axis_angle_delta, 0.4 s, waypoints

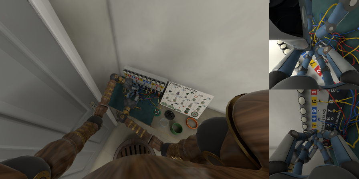R 611 -110 193, 85 -53 -2, 37 60 -71, 35, tips 0 -27 179, 27 0 179, 0 28 179, -27 0 179. L 686 -144 183, -6 -75 -66, -39 63 -68, 0, tips 0 9 179, 15 -2 179, 2 -7 178, -10 -1 180. Base. Head -10 54. Camera 107 -13 983, 57 -11 -81, -18 -98 0

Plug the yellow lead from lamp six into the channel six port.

right position: 3.1 -2.0 -1.6; rotation: 0.52 0.79 -0.33 1.0; gripper: 2.8; thumb: 0.0 0.4 -0.1; index: -0.5 0.0 -0.1; middle: 0.0 -0.4 -0.1; ring: 0.3 0.0 -0.1
left position: 0.0 0.0 0.0; gripper: 0.0; thumb: 0.0 -1.6 -1.0; index: -2.3 0.2 -1.5; middle: -0.2 2.1 -1.4; ring: 2.4 0.1 -1.6
base: 0.0 0.0 0.0
head: 0.0 -0.1
